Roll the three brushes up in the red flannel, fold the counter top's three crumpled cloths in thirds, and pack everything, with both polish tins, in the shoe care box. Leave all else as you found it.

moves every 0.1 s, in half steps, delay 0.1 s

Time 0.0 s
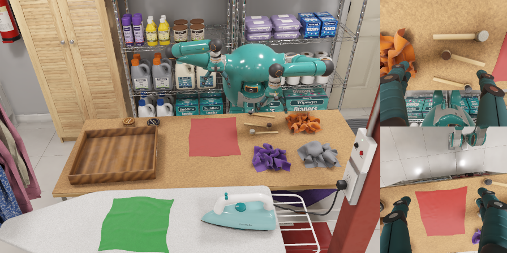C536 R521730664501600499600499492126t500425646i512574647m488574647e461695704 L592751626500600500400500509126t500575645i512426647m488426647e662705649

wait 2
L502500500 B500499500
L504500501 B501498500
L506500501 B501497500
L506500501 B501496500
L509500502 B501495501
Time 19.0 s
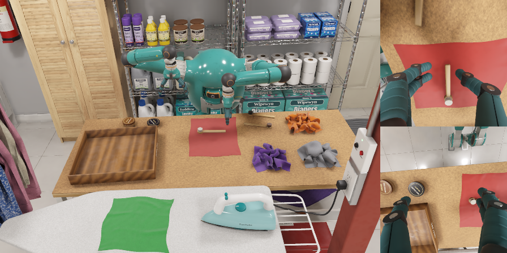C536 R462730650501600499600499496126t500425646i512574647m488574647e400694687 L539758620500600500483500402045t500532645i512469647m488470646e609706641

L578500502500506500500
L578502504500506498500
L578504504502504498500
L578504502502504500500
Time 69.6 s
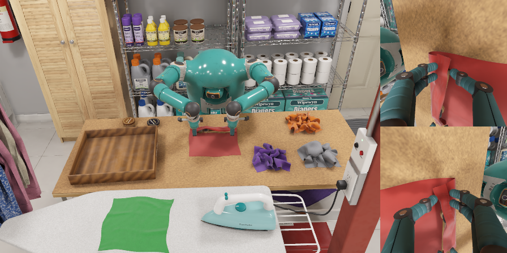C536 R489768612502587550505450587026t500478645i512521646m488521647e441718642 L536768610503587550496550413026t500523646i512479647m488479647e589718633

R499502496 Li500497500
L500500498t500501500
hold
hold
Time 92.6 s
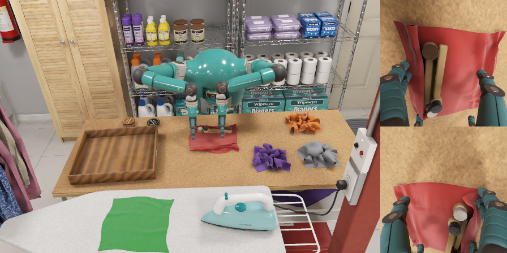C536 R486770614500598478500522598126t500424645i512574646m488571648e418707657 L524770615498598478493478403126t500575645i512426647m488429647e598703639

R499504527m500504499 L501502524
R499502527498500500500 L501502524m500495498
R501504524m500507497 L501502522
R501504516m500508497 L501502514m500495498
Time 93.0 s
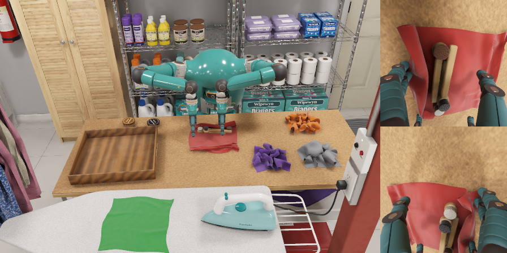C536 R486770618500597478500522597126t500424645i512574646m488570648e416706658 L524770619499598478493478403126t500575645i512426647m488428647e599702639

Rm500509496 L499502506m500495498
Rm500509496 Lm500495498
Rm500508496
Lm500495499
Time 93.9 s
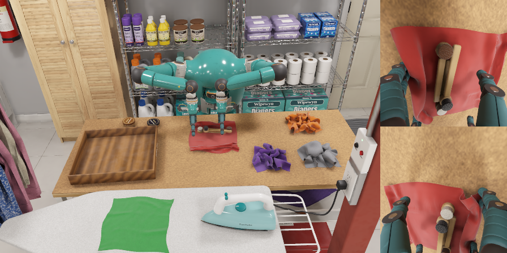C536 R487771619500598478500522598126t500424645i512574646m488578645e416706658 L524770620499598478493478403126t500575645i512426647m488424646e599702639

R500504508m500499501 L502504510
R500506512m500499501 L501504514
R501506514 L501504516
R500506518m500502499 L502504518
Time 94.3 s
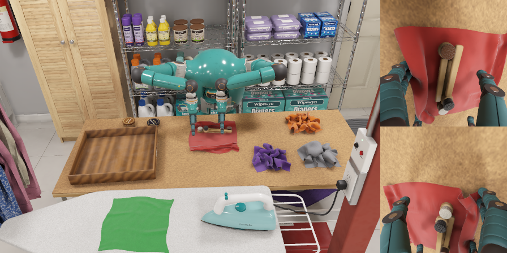C536 R487771621500598478500522598126t500424645i512574646m488572648e416706659 L524770622498598478493478403126t500575645i512426647m488429647e599702639

R501506522 L502504520m500494498
R499508527m500508497 L503504522
R500508529m500511496 L503504522m500493497
R498508531m500513495 L503504524m500492497
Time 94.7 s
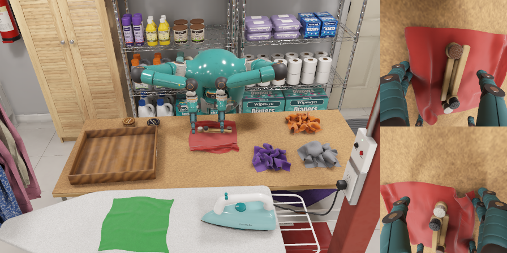C536 R487770625500598478500522598126t500424645i512574646m488565650e415706660 L525770626498598478494478403126t500575645i512426647m488429648e600702640

R497508533m500515494e494492509 L501504526
R498508537m500517493 L501504526m500492497e499488504
R498508537m500516493 L501504526m500493497
R497506525m500515493 L502504518
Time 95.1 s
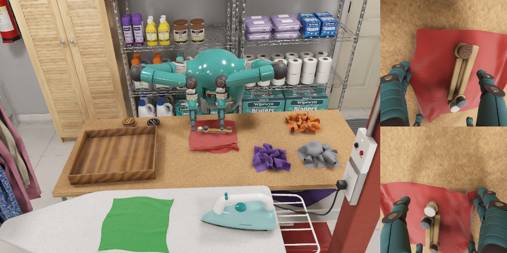C536 R487771632500598478500522598126t500425645i512574646m488571647e413704662 L525770631498598478493478403126t500575645i512426647m488426647e599700641

Rm500513494
hold
Rm500505498 Lm500493497
Rm500495502
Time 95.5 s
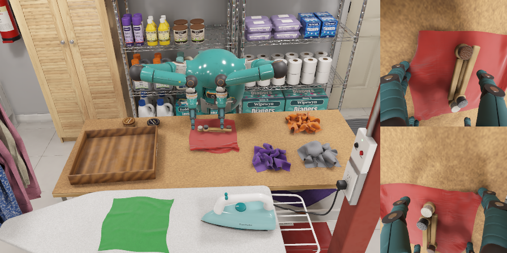C536 R486771634500598478500522598126t500424645i512574646m488584642e413704662 L525770632498598478494478403126t500575645i512426647m488426647e599700641

Rm500491504
R500500500m500490504 L500500502
R500486502m500494503 L500486502
R500470500i500501500 L500470502m500495497
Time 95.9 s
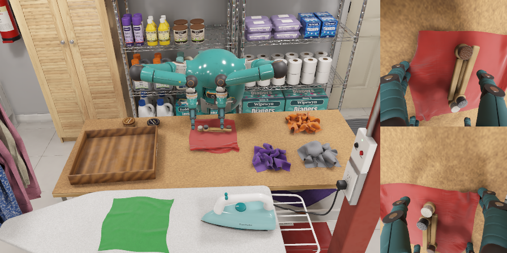C536 R486770634500598478500522598126t500424645i512574646m488576645e413704662 L525769633499598478493478403126t500575645i512426647m488421645e599699641

R498464500 L500464500m500502500
R500470500500502500500t500505500i500495500m500494500 L500470500500502500500t500496500i500504500m500509502
R500478500504514497500t500512500i500487500m500487500 L500478500502512500500t500488500i500512500m500517502
R500486502505526497500t500512500m500487500 L502484500505524497500t500488500i500512500m500516502
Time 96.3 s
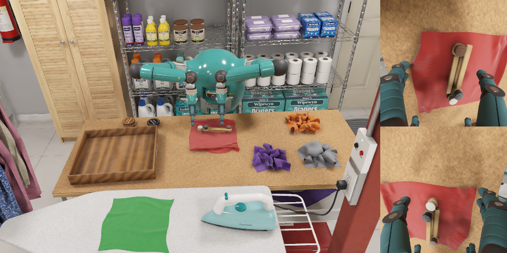C536 R486763634500598479504521598122t500429646i512569647m488569647e413701664 L525763633498598478489478403124t500571646i512431647m488429646e601697642

R501488504507532496500t500511500i500489500m500488500 L506488501507530496500t500490500i500511500m500513501
R501488506507532496500t500508500i500488500m500488500 L509490504507530496500t500493500i500511500m500512500
R500488508507532496500t500506500i500488500m500488500 L511492506509530496500t500494500i500511500m500512500
R500490510507532496500t500505500i500488500m500488500e505488503 L513492505509530496500t500495500i500511500m500511500
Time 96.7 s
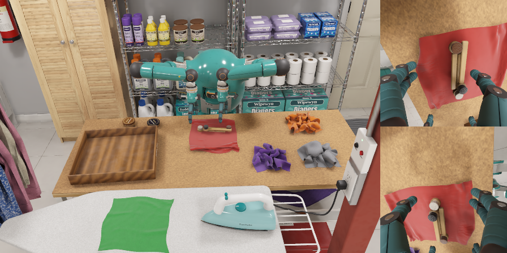C536 R486761636498599484528515595095t500442646i512554647m488554646e414700663 L527760634497599485467485407096t500559646i512445647m488445647e604698643

R499492513509532496500t500505500i500488500m500488500e503490504 L516492507507530496500t500495500i500511500m500512500
R499494513509532496500t500507500i500488500m500488500e504494501 L516492509507530496500t500493500i500511500m500512500
R499494513507534496500t500508500i500488500m500488500e502494502 L514492509507530494500t500492500i500511500m500512500
R501496514507534496500t500509500i500488500m500488500e500496502 L516496507507528494500t500491500i500512500m500512500
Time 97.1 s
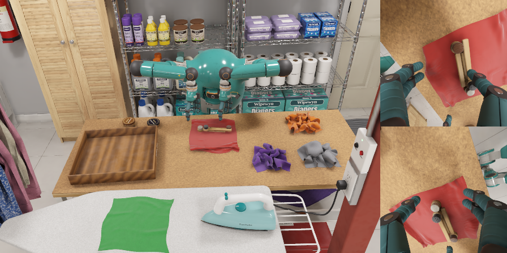C536 R486759638498600491551509585075t500449646i512540647m488540646e415698664 L530759636497600491446491416076t500552646i512458647m488459647e607699643

R501496514507532496500t500510500i500488500m500488500e501494504 L516496509509528496500t500491500i500512500m500512500
R500496512507532496500t500510500i500490500m500494500 L516498509509530496500t500491500i500512500m500511500
R500496512507532496500t500509500i500495500m500495500 L514498507507530496500t500491500i500505500m500505500
R499500513509532496500t500511500i500496500m500496500 L511498506507530496500t500489500i500505500m500504500
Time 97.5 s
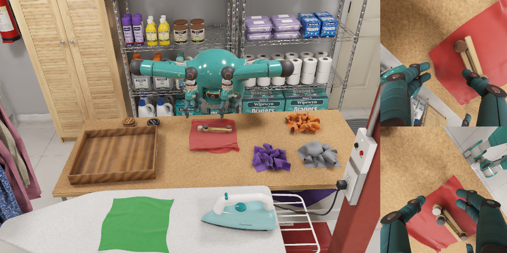C536 R486758642499600497571502570053t500460646i512529647m488530647e414697665 L534758638499600498429498430054t500541646i512470647m488471647e609701643

R500500510506532499500t500512500i500498500 L511500506505530497500t500488500
R502502510502534500500t500503499i500496499 L511502506502530500500t500498499i500503499m500503499e509500504
R504502509500534500500t500509497i500491498m500491498 L511502506500530500500t500492498i500509498m500509498
R504504509500534500500t500503500i500498500m500499500 L511504506500530500500t500498500i500502500m500501500
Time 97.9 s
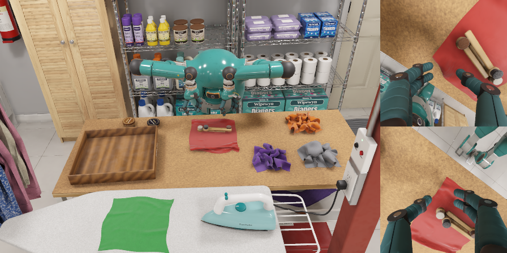C536 R486759644500600500585500553041t500468645i512526646m488527647e414697665 L536758639500600500416500446043t500533646i512473647m488473646e611701644

R506506509500534500500t500509499i500496499m500495499 L511506504500530500500t500490498i500505499m500505499
R508506509500534500500t500500501i500505501m500504501e506490501 L511506504500530500500t500498501i500496501m500496501
R508506509500534500500e506488501 L509508506500530500500
R506508509500534500500 L509510506500530500500
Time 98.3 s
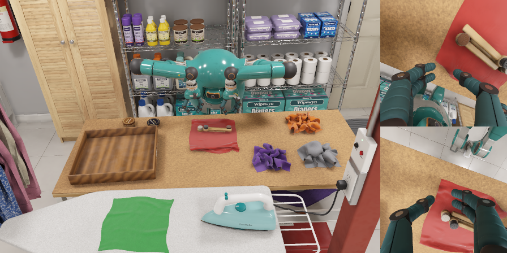C536 R488760646500600500597500526035t500473645i512525646m488525646e415695665 L539760640500600500405500469035t500527645i512475646m488475646e613704644

R508510509500534500500 L509510504500530500500
R508512509500534500500 L509510504500530500500
R510512508498534500500 L509512504500532500500
R510512508498532500500 L509512504500530500500
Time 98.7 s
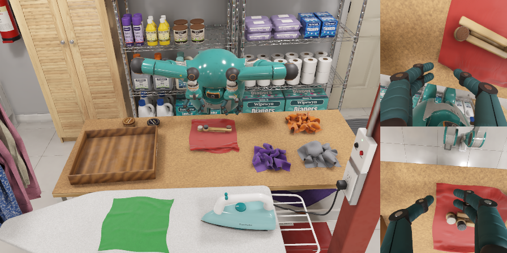C536 R490762648500600500600500500038t500472645i512527647m488527647e417695664 L540762641500600500400500492038t500528646i512473647m488473647e615706644

R505508505500520500500 L507508503500518500500
hold
hold
hold
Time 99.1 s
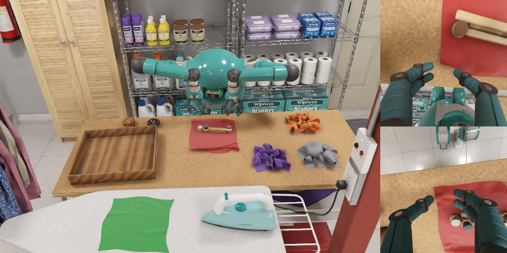C536 R490763648500600500600500491038t500472645i512527647m488527647e417694664 L541763641500600500400500500038t500528646i512473647m488473647e616707644

R504506499t500499500i500501500m500501500 L484506503500508498500t500501500i500499500m500499500
R508514498 L471514508500518498500
R508518498 L467518509500522498500
R508516498m500501500e511498494 L469518509500522498500
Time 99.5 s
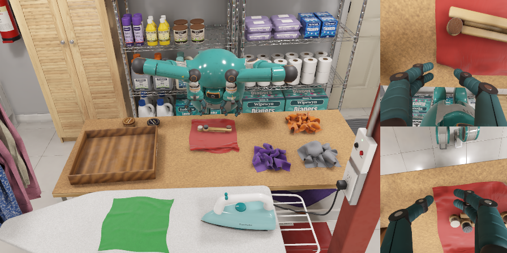C536 R491765648500600500600500491039t500471645i512528647m488527647e418695662 L537765642501600500400501509039t500529646i512472647m488472647e611708641

R508516498 L473516510500522498500
R506514499 L479516508500522500500
R504516499 L485516505500520500500e484504493
R504516499 L490516502500520498500
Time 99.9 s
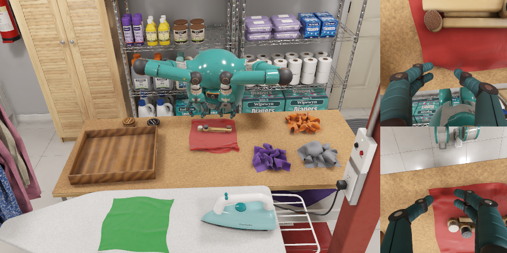C536 R493769648500600500600500491040t500471645i512528647m488528647e420695661 L532769644502600499404502527040t500529646i512472647m488472647e605710639

R502514500 L494514501
R500514500 L498514500500504500500
R500514500 L500514500
R500514500 L500514500
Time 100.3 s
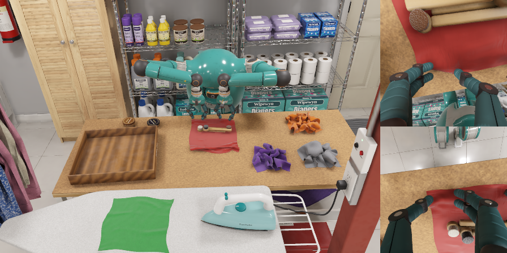C536 R493772648500600500600500491040t500471645i512528647m488528647e421697660 L531772644503600499405503533040t500529646i512472647m488472647e604711638

R500514502 L500514500
R500514502 L500512500
R500508500
L500506500
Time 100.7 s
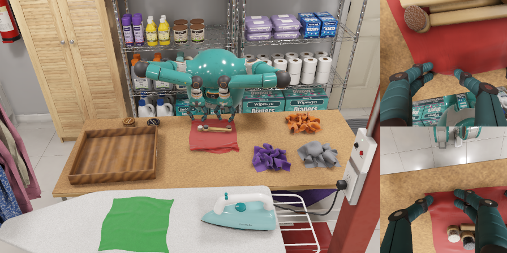C536 R493774648500600500600500491039t500471645i512527646m488527646e421698659 L531774644502600499405503532039t500529646i512472647m488472647e604713637

hold
Lt500501500
Ri500501501
Li500501500
Rt500500501
Rt500502500i500499500m500499500
R500506500t500504499i500497499m500497499 Lt500496499i500504499m500504499
R502506500t500510497i500492498m500492498 L498504500t500490497i500508498m500508498
Rt500517495i500487497m500487497 L496506501t500483495i500514497m500513497
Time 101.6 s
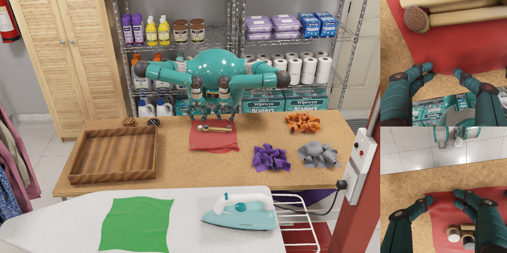C536 R494774648500600500600500491035t500473645i512526646m488525646e421698659 L531774644502600499405503532034t500526644i512474646m488475646e604713637

R502504500t500521493i500483496m500484496 Lt500478492i500517495m500516495
R502504500t500518494i500483496m500485496 L498502502t500482494i500516496m500514496
R502502500t500512496i500487497m500489497 L496500503i500512497m500511497
R504500499t500505500i500493499m500494499 L496500501t500496501i500506500m500506500
